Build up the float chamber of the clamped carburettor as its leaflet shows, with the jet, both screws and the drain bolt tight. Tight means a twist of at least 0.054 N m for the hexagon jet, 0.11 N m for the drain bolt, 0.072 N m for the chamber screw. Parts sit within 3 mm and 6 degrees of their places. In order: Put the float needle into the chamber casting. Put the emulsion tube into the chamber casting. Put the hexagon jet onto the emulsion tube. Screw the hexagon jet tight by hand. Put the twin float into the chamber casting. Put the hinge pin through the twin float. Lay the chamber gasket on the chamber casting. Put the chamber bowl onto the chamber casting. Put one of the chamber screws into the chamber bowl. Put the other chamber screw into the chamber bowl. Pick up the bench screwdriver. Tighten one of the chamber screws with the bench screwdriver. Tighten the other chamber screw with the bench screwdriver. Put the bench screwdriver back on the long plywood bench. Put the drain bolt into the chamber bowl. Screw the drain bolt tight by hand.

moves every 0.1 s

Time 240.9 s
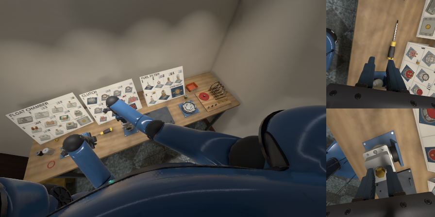C557 R426684343500600500471500596026e491618297 L387673300476593528461464585026e448651228

R500500500500447500500
R500500500500447500500
R500499500500447500500
R500499500500447499500
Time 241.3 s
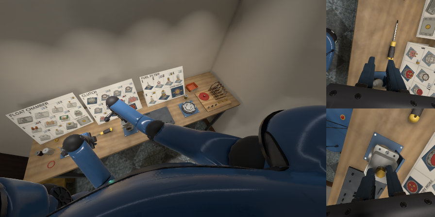C557 R426684343500600500411500545026e491618297 L387673300476593528461464585026e448651228

R500499500499447499500
R500500500499447500500
R501500500500447500500
R501500500500447500500
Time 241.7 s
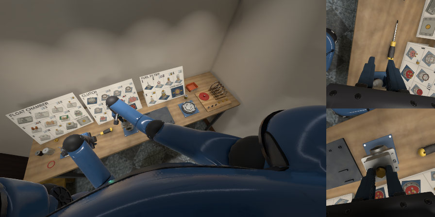C557 R426684343501600500406501467026e491618297 L387673300476593528461464585026e448651228

R500500499500447500500
R500499500500448500500
R500500500500447500500
R500500500499447500500
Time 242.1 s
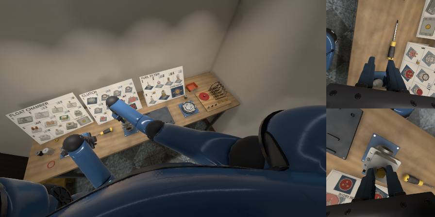C557 R426684343500600500459501409026e491618297 L387673300476593528461464585026e448651228

R500500500499447499500
R500499500500447500500
R500499499500447500500
R500500499500447500500
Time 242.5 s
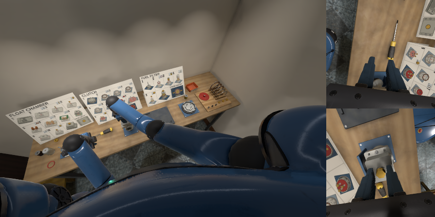C557 R426684343501600500537500407026e490618297 L387673300476593528461464585026e448651228

R500500500500447500500
R501500500500447500500
R501500500500447500500
R500500500500447500500
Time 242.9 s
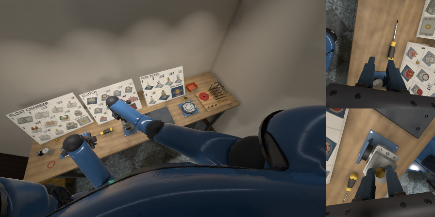C557 R426684343501600500593500462026e490618297 L387673300476593528461464585026e448651228

R500499500500447500500
R500499500500451500500
R500500500500470500500
R500500500500489500500
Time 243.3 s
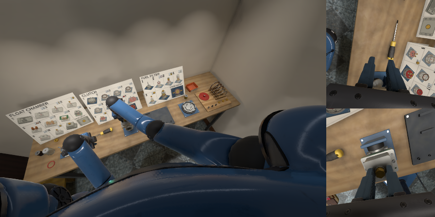C557 R426684343501600500597499525026e490618297 L387673300476593528461464585026e448651228

hold
hold
R500500500500501500474
hold
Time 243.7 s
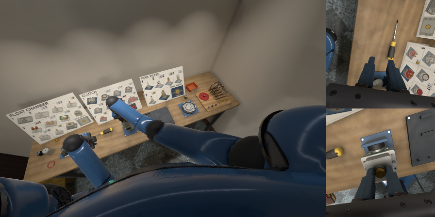C557 R426684343501600500596499528026e490618297 L387673300476593528461464585026e448651228

R500499499500500500500
hold
R500500500
hold
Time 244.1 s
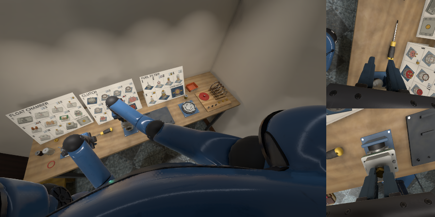C557 R426684343501600500596499529016e490618297 L387673300476593528461464585026e448651228

R501500500500504500500
R501500500500522500500
R501500500500542500500
R501500500500551500500
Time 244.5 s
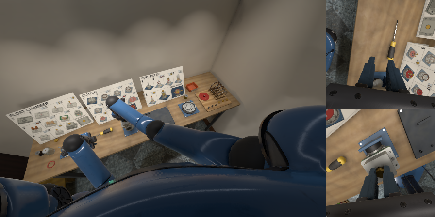C557 R426684343501600500600499496016e491618297 L387673300477593528461464585026e448651228

R501500500500553500500
R501500500500553500500
R501500500500553500500
R501500500500553500500
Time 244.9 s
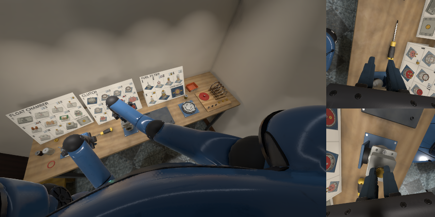C557 R426684343500600500574500432016e491618297 L387673300477593528461464585026e448651228

R501500500500553500500
R501500500501553500500
R501500500501553500500
R501500500500553500500
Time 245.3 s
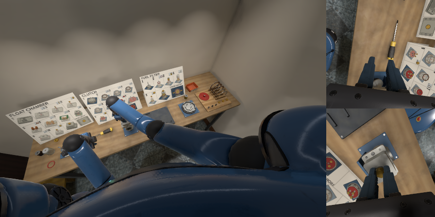C557 R426684343500600500492500400016e491618297 L387673300477593528461464585026e448651228

R501500500500553500500
R501500500500553500500
R501500500500553500500
R501500500500553500500
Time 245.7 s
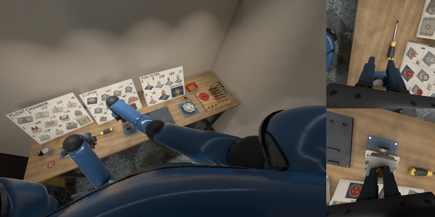C557 R426684343500600500422500437016e491618297 L387673300477593528461464585026e448651228

R501500500500553500500
R501500500500553500500
R501500500500553500500
R501500500500553500500
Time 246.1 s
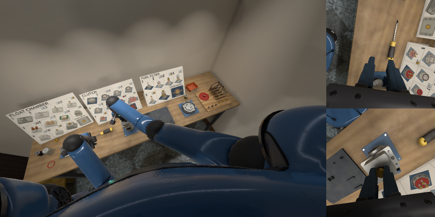C557 R426684343500600500400500502016e491618297 L387673300477593528461464585026e448651228

R501500500500553500500
R501500500500553499500
R501500500500553499500
R501500500500553500500
